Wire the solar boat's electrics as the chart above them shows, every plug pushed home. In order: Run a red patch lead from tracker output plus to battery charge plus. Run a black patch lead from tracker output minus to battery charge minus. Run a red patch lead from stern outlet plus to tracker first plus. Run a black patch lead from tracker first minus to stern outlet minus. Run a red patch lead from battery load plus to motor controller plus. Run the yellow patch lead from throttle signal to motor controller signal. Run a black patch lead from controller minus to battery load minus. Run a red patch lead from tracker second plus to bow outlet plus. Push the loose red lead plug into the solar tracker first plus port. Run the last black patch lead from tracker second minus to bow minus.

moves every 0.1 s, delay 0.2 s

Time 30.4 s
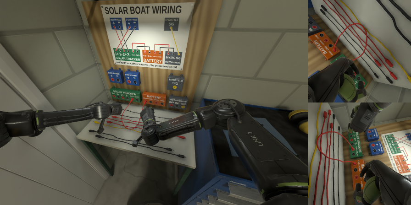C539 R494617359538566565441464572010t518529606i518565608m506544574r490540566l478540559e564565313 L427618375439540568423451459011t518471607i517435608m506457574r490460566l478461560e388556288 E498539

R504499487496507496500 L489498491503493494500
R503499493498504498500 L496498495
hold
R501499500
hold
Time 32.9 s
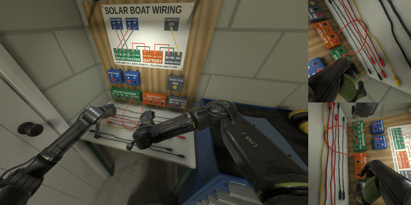C539 R497617352551567554449473582010t518529606i518565608m506544574r490540566l479539560e558567313 L421617370436544562424463448011t518471607i517435608m506457574r490460566l478461560e393603270 E498539

Le519516499
L501499498
hold
hold
hold
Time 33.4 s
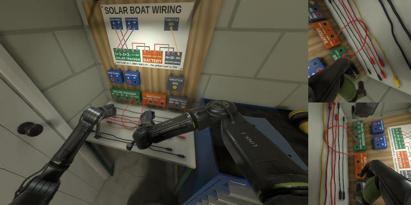C539 R497617352551567554449473582010t518529606i518565608m506544574r490540566l479539560e558567313 L420617370435544562424463447011t518471607i517435608m506457574r490460566l478461560e403613268 E498539

hold
R502499497 L502499497 B502501500
R503499494 L503499494 B505501500
R503500492e500499500 L503499492 B508502500
R504500490e500499500 L504499490 B510503500
R504499488e501499500 L504499488 B512503500
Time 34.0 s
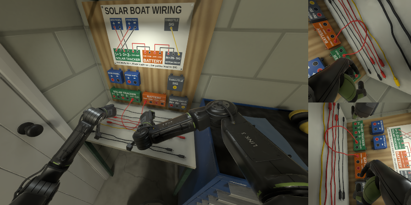C539 R497617351551567554449473582010t518529606i518565608m506544574r490540566l479539560e558567314 L421617369435544562424463447011t518471607i517435608m506457574r490460566l478461560e402613268 E498539

R505498486 L504499487 B513503500
R505498486 L505498487 B513504500
R505499488 L505498487 B512503500
R504499489 L503499489 B510502500
R503499491 L503499492 B507502500
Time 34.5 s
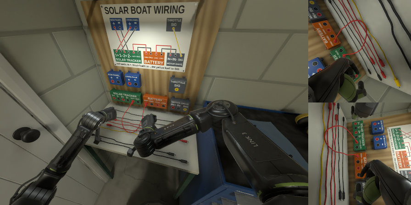C539 R499617344551567554449473582010t518529606i518565608m506544574r490540566l479539560e559567313 L423618363435544562424463447011t518471607i517435608m506457574r490460566l478461560e401615263 E498539

R503499495 L503498495 B504502500
R501499497 L501498497
hold
hold
hold
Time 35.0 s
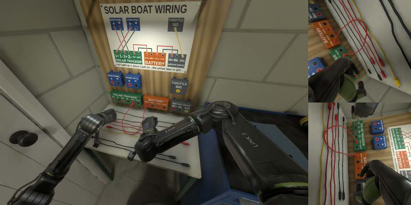C539 R500617341551567554449473582010t518529606i518565608m506544574r490540566l479539560e559568313 L424618359435544562424463447011t518471607i517435608m506457574r490460566l478461560e401615261 E498539

hold
R506502503499504499500 L497502505501496498500e504507505
R512506507497509498500 L492505510503491496500
R517508511496513498500 L488507515504487494500
R520509514495515498500 L486508519505485493500
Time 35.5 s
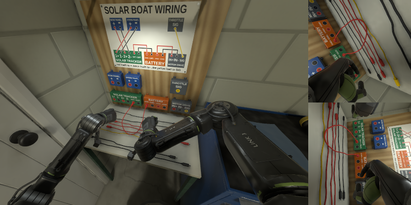C539 R501617342553567552451474583010t518529606i518565608m506544574r490540566l479539560e559568313 L423617360434545561425464445011t518471607i517435608m506457574r490460566l478461560e401616262 E498539

R521512515495516497500 L486511521505484493500
R522512515495517497500 L486511521505484492500
R521511515495516497500 L485510520505484492500
R522511515494516497500 L485509520505484493500
R522511514495516497500e495505499 L485509520506484493500
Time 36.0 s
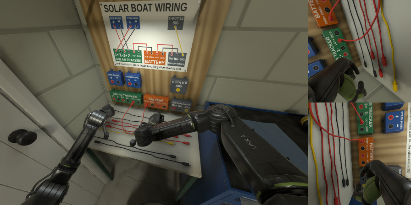C539 R512623348568568528476485596010t518529606i518565608m506544574r490540566l479539560e559572312 L415622370426550544440479423011t518471607i517435608m506457574r490460566l478461560e410618267 E498539

R522511515495516497500e493505499 L485510521506484492500
R521512515495516497500e491506499 L485510521505484492500
R521512514495516497500 L485509519505485493500
R517508511496512498500 L488507515504488495500
R512505507498508499500 L492504510503492496500
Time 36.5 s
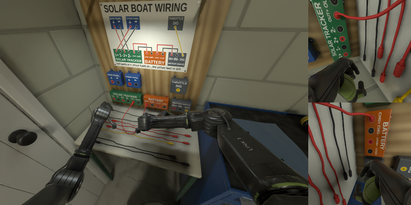C539 R524630356576565498507496600010t518529606i518565608m506544574r490540566l479539560e556575311 L405629382423559525464494407011t518471607i517435608m506457574r490460566l478461560e420617276 E498539

R507502503499504499500 L496500505502496498500
hold
hold
hold
R501499499
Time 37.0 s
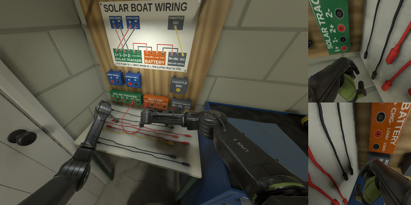C539 R529633359576563484521500598010t518529606i518565608m506544574r490540566l479539560e553577311 L401632387425563518477500403011t518471607i517435608m506457574r490460566l478461560e424614281 E498539

hold
R501501499 L501503499
R500505499 L501511499500499500500
R500508500 L501518500
R500509500500499500500 L500521501
R500510500 L500519500
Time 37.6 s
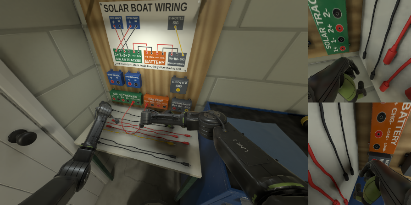C539 R529634359576563484520500598010t518529606i518565608m506544574r490540566l479539560e553578311 L401634387424563517478500403011t518471607i517435608m506457574r490460566l478461560e425615281 E498539

R501510500 L501514499
R501509500500499501500 L501509500
R500509500 L502503501
R501511500501499500500 L502499502
R500512499 L502499503
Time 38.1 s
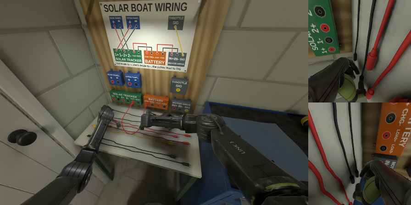C539 R529639360576563485519500598010t518529606i518565608m506544574r490540566l479539560e552581310 L401644387424563517478500402011t518471606i517435608m506457574r490460566l478461560e426616280 E498539

R500511499 L501501502
R501508499 L501503500
R501505499 L501502499
hold
L501502499500499500500i500501500
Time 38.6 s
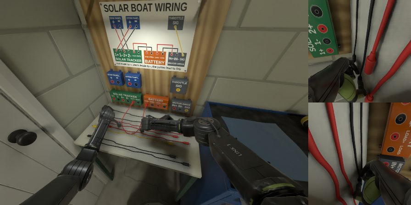C539 R529645360577563486518500598010t517529606i518565608m506544574r490540566l479539560e550584308 L401645389424563517478500402011t517471606i517435608m506457574r490460566l478461560e427615282 E498539

Ri500501500
Rt501499501
hold
Ri500501501
R501501499499500500500
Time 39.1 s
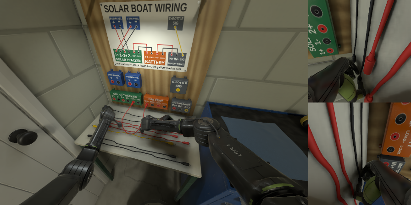C539 R529646361576563486518499598010t517529606i518565607m506544574r490540566l479539560e549585309 L401645389424563517478501402011t517471606i517435608m506457574r490460566l478461560e427615283 E498539

Rt501504501i500496501 Lt501495500i500505500
hold
Ri501495500 Li501505500
Rt501503500i501495500 Li501505500
Ri501495500 L500502497i501505500
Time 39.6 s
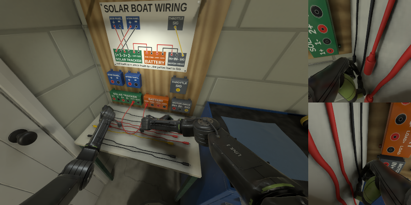C539 R529645361576563486518499598007t517531607i518563608m506544574r490540566l479539560e549585309 L401645389424563517478501402007t517469606i518437608m506457574r490460566l478461560e427615283 E498539

Rt501502500i501495500 Lt500498500i500505500
R502502497t500497500i500497500 Lt500501500i500501499
Rt501502498i501496498 Lt501499499i501503498m500500499r500500499l500500499
Rt501506497i501493496m500500497r500500497l500500498 Lt501495497i501507496m500500497r500500497l501500497
Rt501510496i502490495l501500497 Lt501492496i502509496
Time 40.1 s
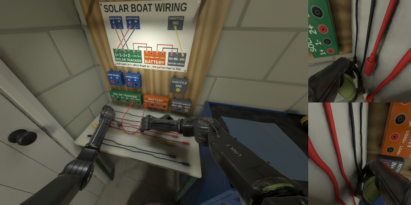C539 R529645361576563486518499598003t517533607i518560608m506544574r490540566l479539560e549584309 L401645389424563517478501402004t517467607i518440608m506457574r490460566l478461560e427615282 E498539

Rm500500497r500500497 Lm500500497r500500497
Rm500500497r500500497l501501497 Lt501492496i502509496m500500497r500500497l501499497
Rm500500497r500500497 Lm500500497
Rm500500497r500500497l500500498 Lm500500497r500500497
Rm500500497r500500497l500500498 Lm500500497r500499497l500500498
